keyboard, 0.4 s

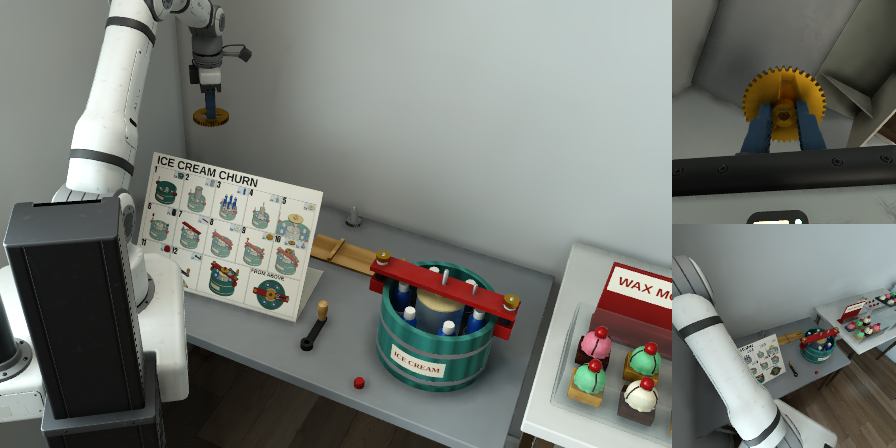R -257 791 1509, 0 100 0, 22 0 -97, 24. Base. Camera 1852, 4 59 80, 100 -6 0

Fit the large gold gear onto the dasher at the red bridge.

> d75 r4 s58 x5
